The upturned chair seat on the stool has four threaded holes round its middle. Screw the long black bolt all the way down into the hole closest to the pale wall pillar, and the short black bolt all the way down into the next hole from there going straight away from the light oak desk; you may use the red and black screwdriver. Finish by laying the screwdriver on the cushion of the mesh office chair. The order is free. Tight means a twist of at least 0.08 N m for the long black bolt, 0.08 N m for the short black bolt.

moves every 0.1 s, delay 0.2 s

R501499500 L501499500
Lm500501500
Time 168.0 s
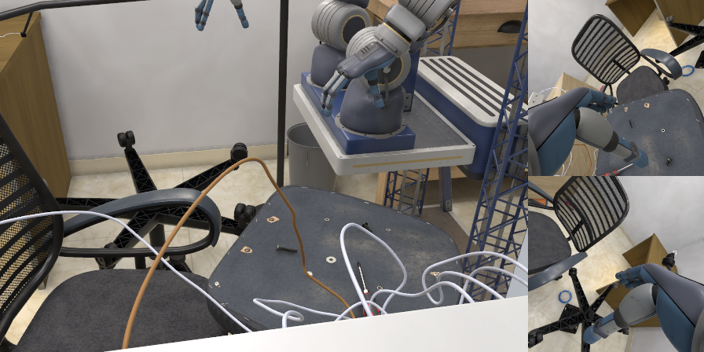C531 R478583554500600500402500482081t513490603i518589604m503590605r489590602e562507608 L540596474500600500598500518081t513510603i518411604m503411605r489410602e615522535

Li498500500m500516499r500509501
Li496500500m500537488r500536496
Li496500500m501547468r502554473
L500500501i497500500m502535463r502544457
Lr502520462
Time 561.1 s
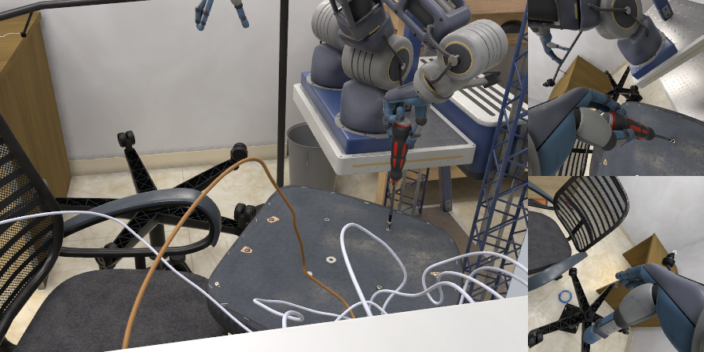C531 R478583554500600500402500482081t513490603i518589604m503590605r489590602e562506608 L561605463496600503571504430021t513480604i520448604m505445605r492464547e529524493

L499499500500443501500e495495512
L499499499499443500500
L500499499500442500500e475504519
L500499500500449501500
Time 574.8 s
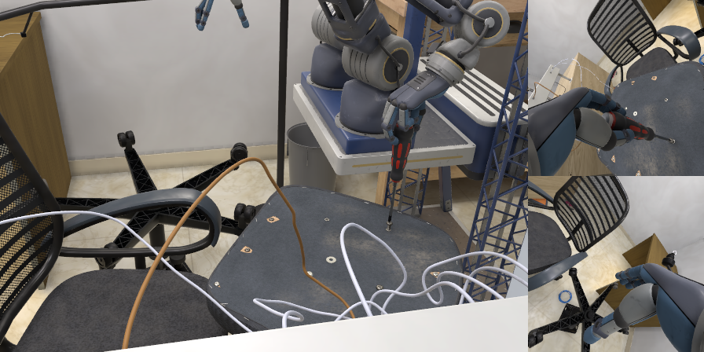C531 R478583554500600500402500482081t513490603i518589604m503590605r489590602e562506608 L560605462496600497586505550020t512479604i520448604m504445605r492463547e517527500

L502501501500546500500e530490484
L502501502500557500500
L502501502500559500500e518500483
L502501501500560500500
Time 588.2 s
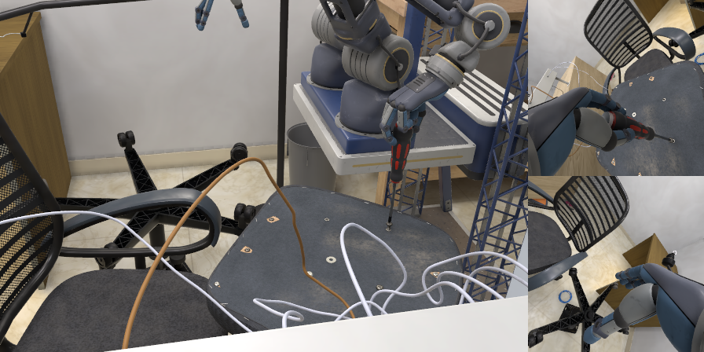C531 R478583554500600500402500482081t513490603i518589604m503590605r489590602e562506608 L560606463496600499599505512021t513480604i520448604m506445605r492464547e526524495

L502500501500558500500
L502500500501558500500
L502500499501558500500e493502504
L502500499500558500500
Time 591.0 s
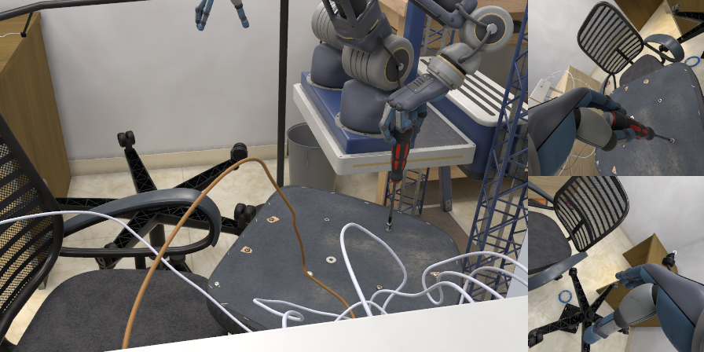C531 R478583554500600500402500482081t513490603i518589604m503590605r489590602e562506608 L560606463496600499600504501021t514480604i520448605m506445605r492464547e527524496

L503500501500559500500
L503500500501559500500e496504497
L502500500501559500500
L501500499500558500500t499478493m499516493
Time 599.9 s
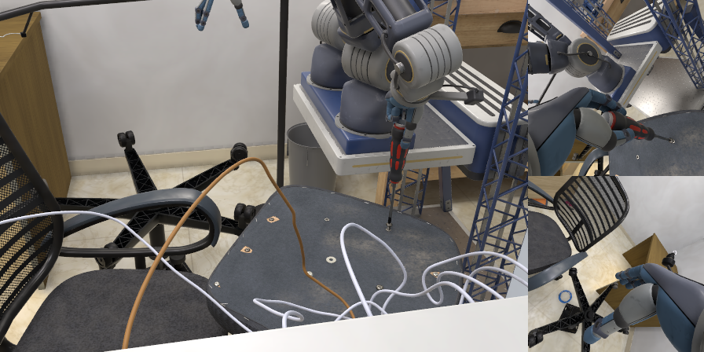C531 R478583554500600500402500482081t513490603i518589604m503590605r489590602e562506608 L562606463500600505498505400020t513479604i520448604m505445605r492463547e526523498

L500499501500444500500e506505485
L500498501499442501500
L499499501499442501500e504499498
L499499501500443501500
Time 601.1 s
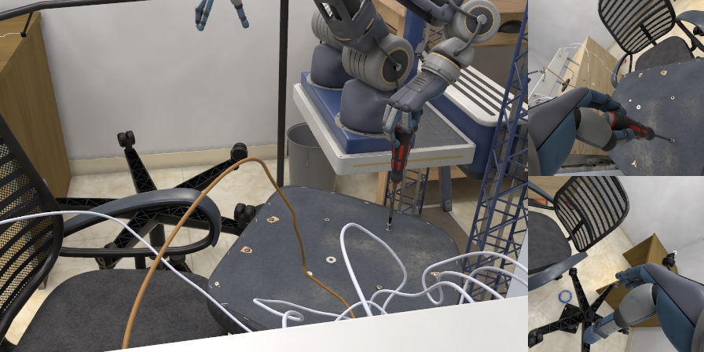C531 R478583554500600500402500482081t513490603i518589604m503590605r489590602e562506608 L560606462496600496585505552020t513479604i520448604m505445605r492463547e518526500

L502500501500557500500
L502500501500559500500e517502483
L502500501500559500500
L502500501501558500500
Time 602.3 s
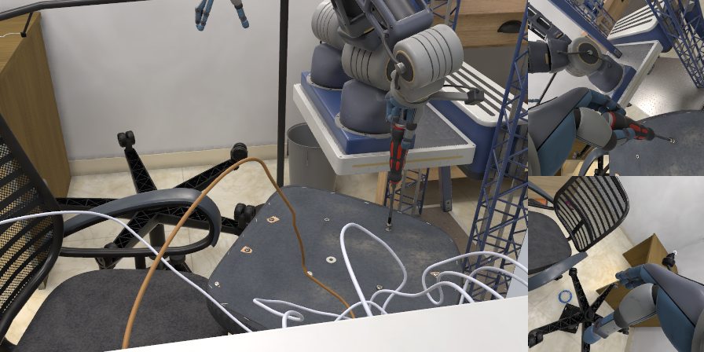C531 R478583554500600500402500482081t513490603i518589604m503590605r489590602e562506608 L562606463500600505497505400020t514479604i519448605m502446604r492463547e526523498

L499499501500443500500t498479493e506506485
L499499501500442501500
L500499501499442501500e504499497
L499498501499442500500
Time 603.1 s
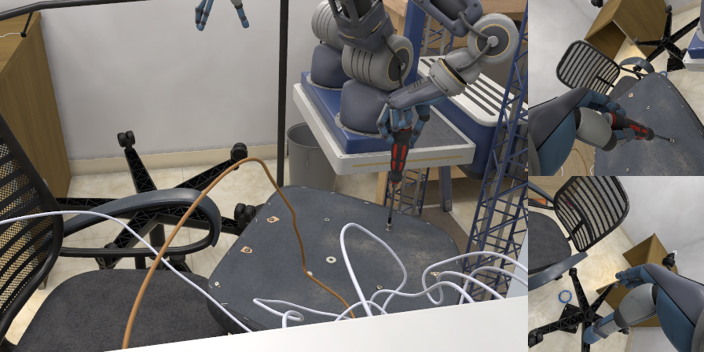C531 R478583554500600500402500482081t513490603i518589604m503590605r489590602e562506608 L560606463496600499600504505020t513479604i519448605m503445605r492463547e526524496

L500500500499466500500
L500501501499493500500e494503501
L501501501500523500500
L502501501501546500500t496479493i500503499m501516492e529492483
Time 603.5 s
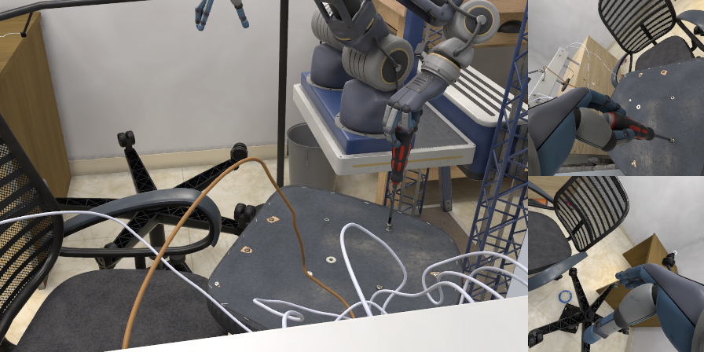C531 R478583554500600500402500482081t513490603i518589604m503590605r489590602e562506608 L560606462497600496585505552020t513480604i519448605m504445605r492463547e518526501

L502500501500557500500e526497480
L502500501500559501500
L502500501500559501500e509504487
L502500501500559500500
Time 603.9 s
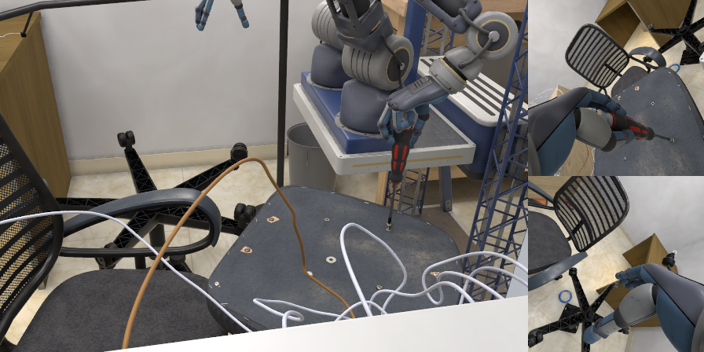C531 R478583554500600500402500482081t513490603i518589604m503590605r489590602e562506608 L560606463496600500598504479021t511480604i520449604m506445605r492463547e528524494

L502500500500559500500
L502500500500559500500t499478493m498515493
L502500499501558500500e490499510
L502500499501554500500
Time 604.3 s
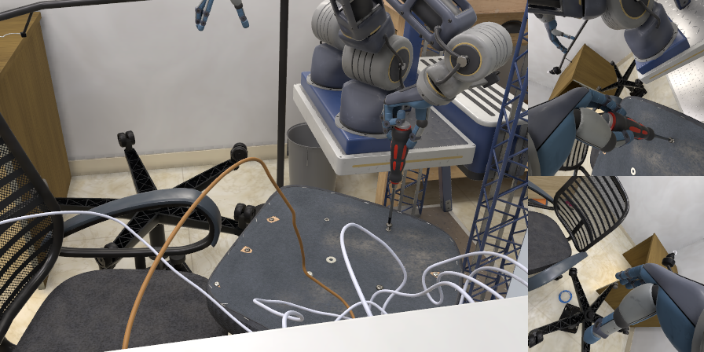C531 R478583554500600500402500482081t513490603i518589604m503590605r489590602e562506608 L561606463498600503546504411021t511480604i520449604m506445605r492463547e528524494

L501500499500534500500
Lt500478493m500516492
hold
hold
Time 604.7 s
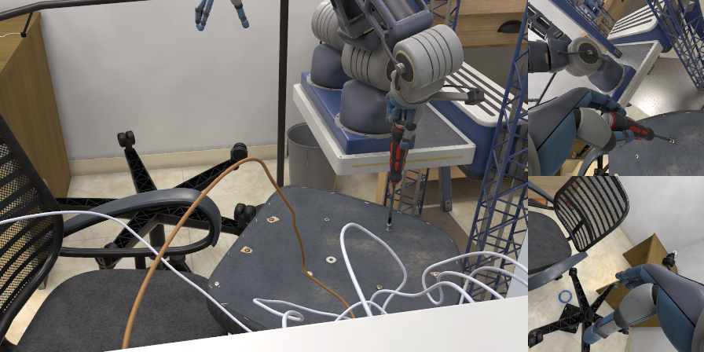C531 R478583554500600500402500482081t513490603i518589604m503590605r489590602e562506608 L562606463500600504496504400021t511480604i520449604m505445605r492463547e526523498

L501499501
L501498501500496500500
L500498501500476500500
L500499502500454501500
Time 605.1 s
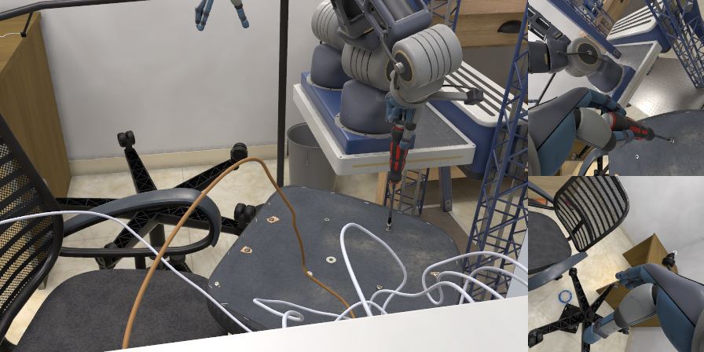C531 R478583554500600500402500482081t513490603i518589604m503590605r489590602e562506608 L562606463500600504498504400021t511480604i520449604m506445605r492463547e526523498

L500499502500444501500
L500499501500442501500e506503490
L499499500500442501500
L499499500500443501500t501477493
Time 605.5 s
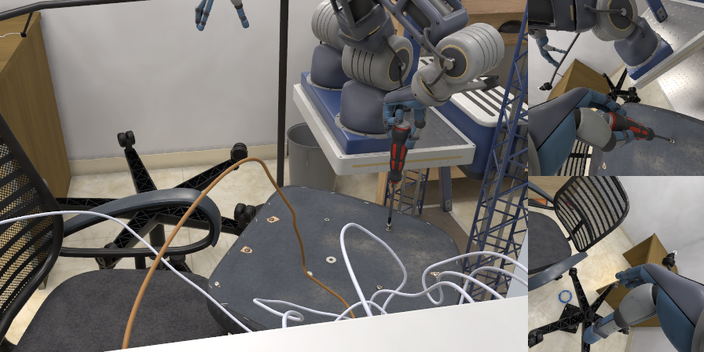C531 R478583554500600500402500482081t513490603i518589604m503590605r489590602e562506608 L561606463497600503568504427021t511480604i520449604m506445605r492463547e529525493

L499498500500443500500e496496510
L499499500500443500500e486498514
L499499500500442501500e478502517
L500499499499446501500
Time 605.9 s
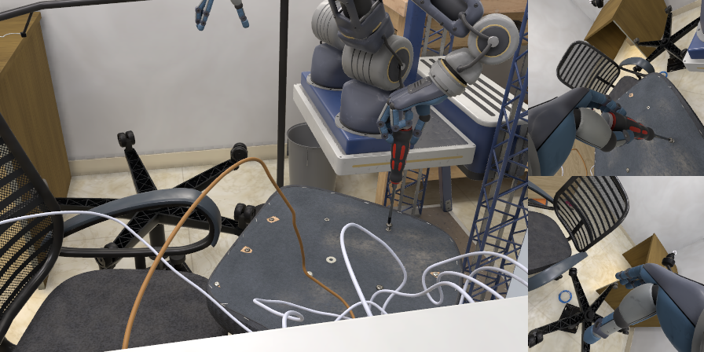C531 R478583554500600500402500482081t513490603i518589604m503590605r489590602e562506608 L560606463496600499600504505021t511480604i520449604m506445605r492463547e526524496

L500500499499467500500
L501501500500493500500
L501501501500523500500t502477493e516496489
L502501502500546500500
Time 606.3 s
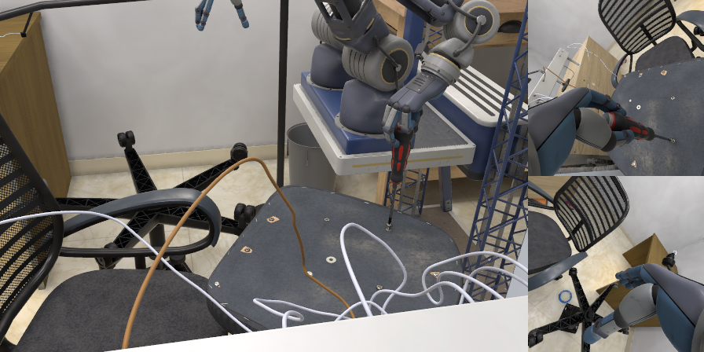C531 R478583554500600500402500482081t513490603i518589604m503590605r489590602e562506608 L560606462496600497585505552021t511480604i520449604m506445605r492463547e519525501

L502500501500557500500e526497481
L502500501500559500500
L502500501500559500500e508504486
L502500501500559500500
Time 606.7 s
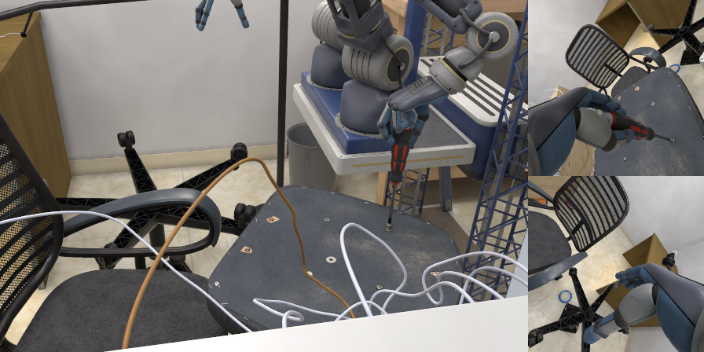C531 R478583554500600500402500482081t513490603i518589604m503590605r489590602e562506608 L560606463496600500598504479021t513480604i520448604m506445605r492463547e529524494

L502500500501559500500
L503500500500558500500e493502504
L502500499500558500500
L501500499500554500500
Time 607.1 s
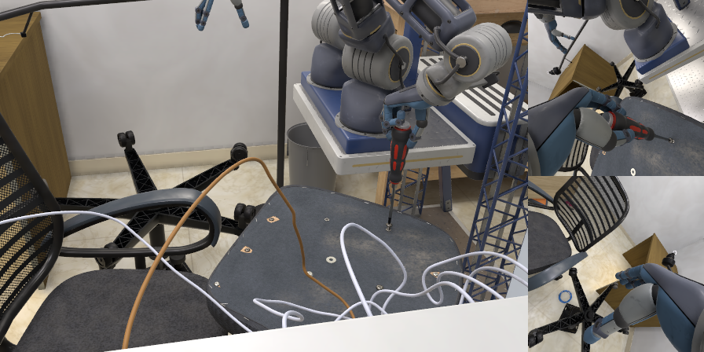C531 R478583554500600500402500482081t513490603i518589604m503590605r489590602e562506608 L561606463498600503546504411020t513480604i520448604m506445605r492463547e528525493

L501499499500534500500
L501498500500508500500
L501498502500477500500
L500498502500453500500
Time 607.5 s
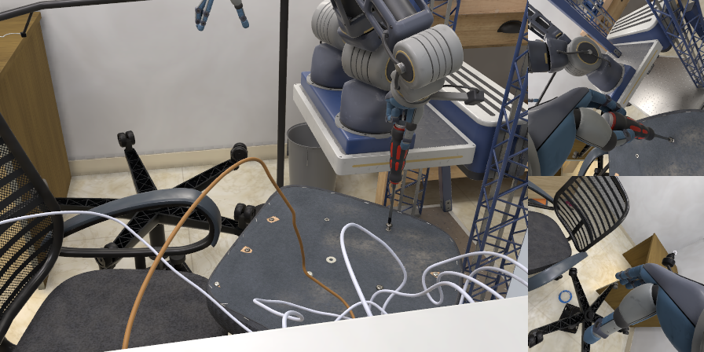C531 R478583554500600500402500482081t513490603i518589604m503590605r489590602e562506608 L562606463500600504497504400021t513480604i520448604m506445605r492463547e526523498

L500499501500443501500
L499499501500442501500e506503490
L499499501500442501500
L499499500500443500500
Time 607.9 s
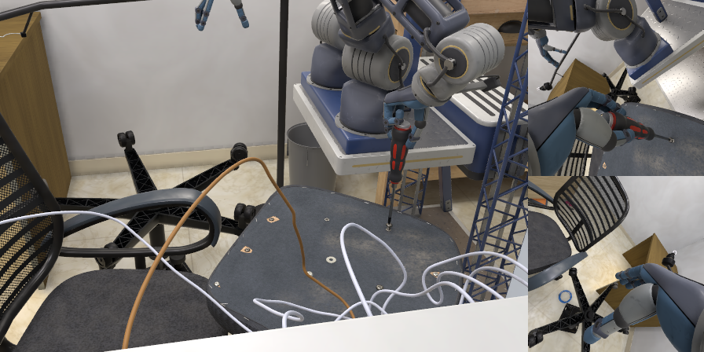C531 R478583554500600500402500482081t513490603i518589604m503590605r489590602e562506608 L561606463497600503568504427021t513480604i520448604m506445605r492463547e529525492

L500499500500443500500e496496510
L499499500500442501500e487499514
L499499500500442501500
L500499499500447500500e470507518
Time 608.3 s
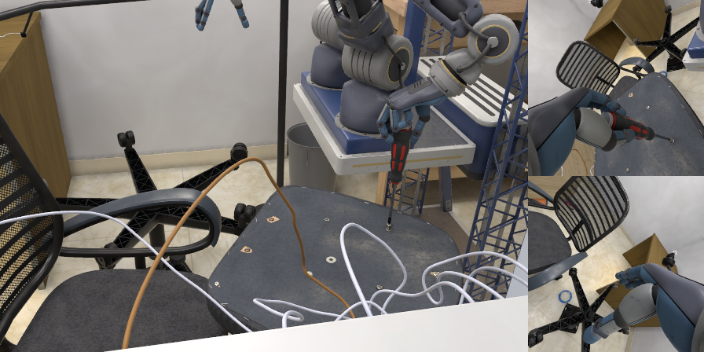C531 R478583554500600500402500482081t513490603i518589604m503590605r489590602e562506608 L560606463495600499600505505021t513480604i520448604m506445605r492463547e526524496

L501500499500467500500
L501501500499492500500
L501501501500523500500e517494492
L501500502500547500500e528492484
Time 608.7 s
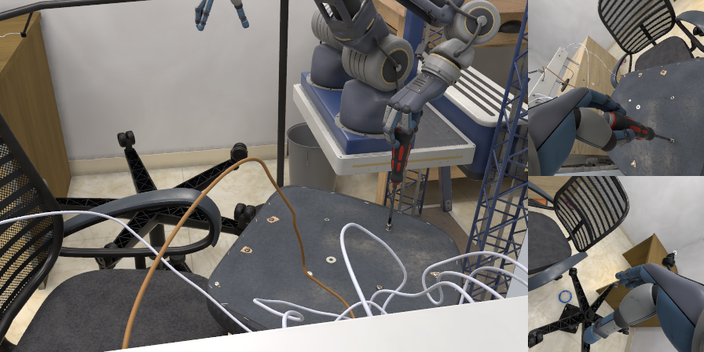C531 R478583554500600500402500482081t513490603i518589604m503590605r489590602e562506608 L560606462496600496585505552021t513480604i520448604m506445605r492463547e519526500

L502500501500557500500
L502500501500559500500e517501483
L502500501500559500500
L502500501501559500500
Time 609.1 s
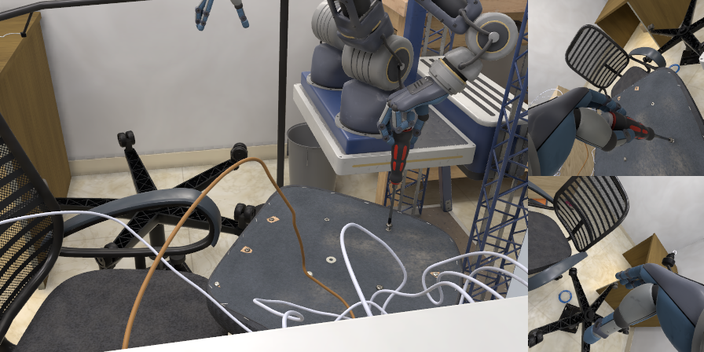C531 R478583554500600500402500482081t513490603i518589604m503590605r489590602e562506608 L560606463496600500598504479021t513480604i520448604m506445605r492463547e529524494

L503500500501558500500e496504497
L503500499500558500500
L502500500500558500500
L501500500500554500500
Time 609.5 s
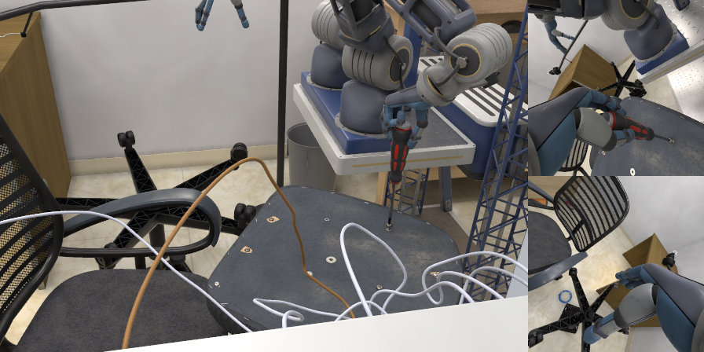C531 R478583554500600500402500482081t513490603i518589604m503590605r489590602e562506608 L561606463498600504546504411020t513480604i520448604m506445605r492463547e528525493

L501500499500533500500
L501500500500512500500
hold
hold
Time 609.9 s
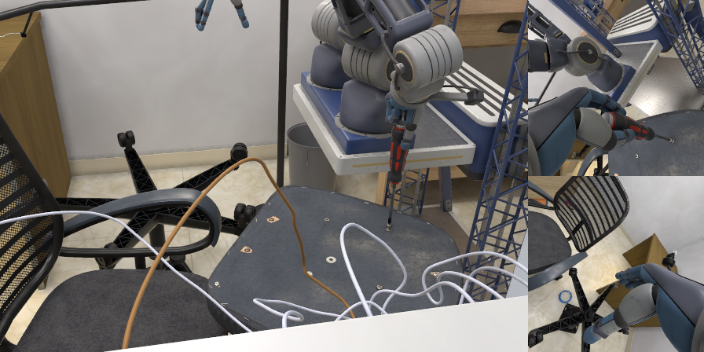C531 R478583554500600500402500482081t513490603i518589604m503590605r489590602e562506608 L562606463500600504495504400020t513480604i520448604m506445605r492463547e526523498

L501499501
L501498501501495500500
L500498501500475501500
L500499501500454501500e503507484
L500499501500444500500
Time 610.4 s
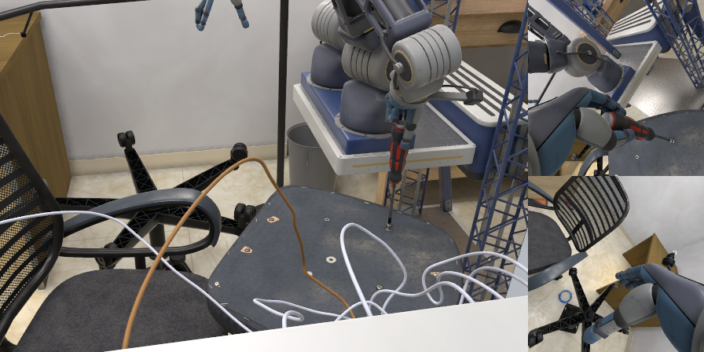C531 R478583554500600500402500482081t513490603i518589604m503590605r489590602e562506608 L561606463500600505502505400021t513480604i520448604m506445605r492463547e527523497

L499499501500442500500
L499498501500442501500
L499498500500442501500e501497504
L500499500500443500500
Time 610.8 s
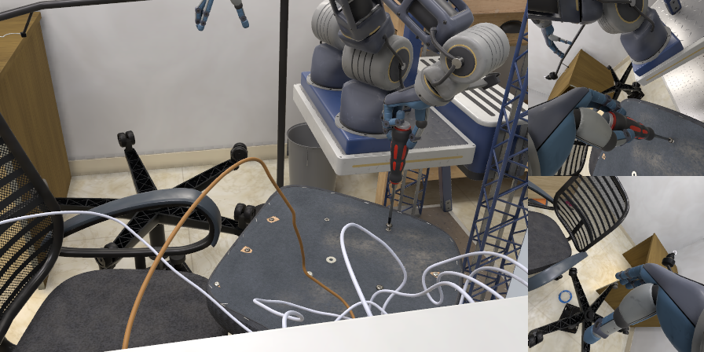C531 R478583554500600500402500482081t513490603i518589604m503590605r489590602e562506608 L561606463497600502576504435021t513480604i520448604m506445605r492463547e529524493

L500500500500443500500e488498514
L499499500499442501500
L499499499499446500500e470507518
L500500499500467500500
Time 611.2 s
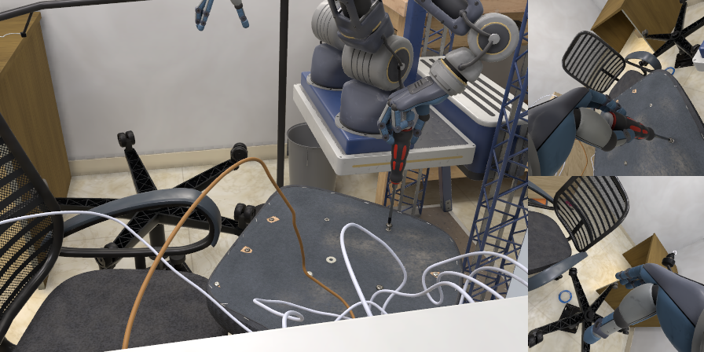C531 R478583554500600500402500482081t513490603i518589604m503590605r489590602e562506608 L560606463496600499599505516021t513480604i520448604m506445605r492463547e524523499

L501501500500493500500
L501501501500523500500e517495491
L501501502500546500500
L502500501500557500500e527497481
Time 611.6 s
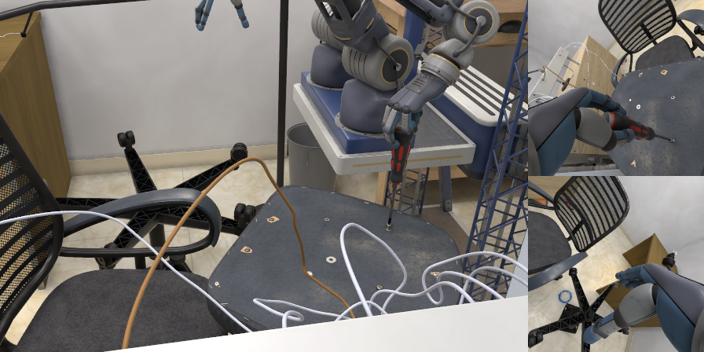C531 R478583554500600500402500482081t513490603i518589604m503590605r489590602e562506608 L560607462497600497587505548020t513480604i520448604m506445605r492464547e521524499

L502500501500560500500
L503500501501559500500e508505485
L503500501501559500500
L502500500500559501500
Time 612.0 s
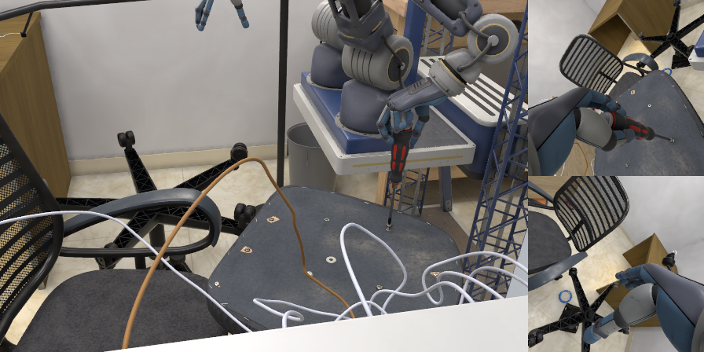C531 R478583554500600500402500482081t513490603i518589604m503590605r489590602e562506608 L560607463496600500595504468021t513480604i520448604m506445605r492463547e529524493

L502500499500558501500e492502504
L502500499500558500500
L502500500500554500500
L501499500500534500500
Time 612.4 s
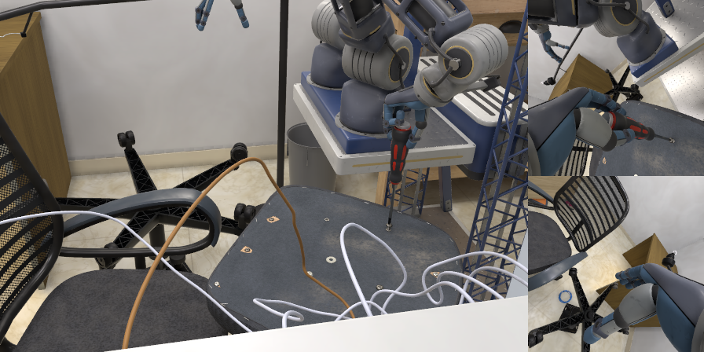C531 R478583554500600500402500482081t513490603i518589604m503590605r489590602e562506608 L561607463498600504536504407020t513480604i520448604m506445604r492463547e527524495

L500498500500508500500
L501498501500477500500
L500498502500454500500
L500499502500444500500
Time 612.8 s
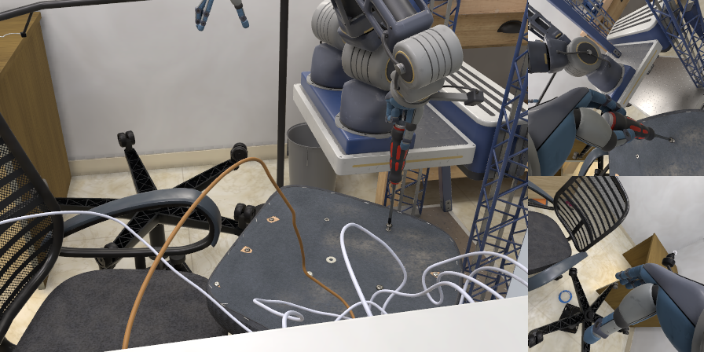C531 R478583554500600500402500482081t513490603i518589604m503590605r489590602e562506608 L561606463499600504502504400021t513480604i520448604m506445605r492463547e527523496

L499499501500442500500e506503490
L499499500500442501500
L499499500500442501500e501498503
L500499500500442501500
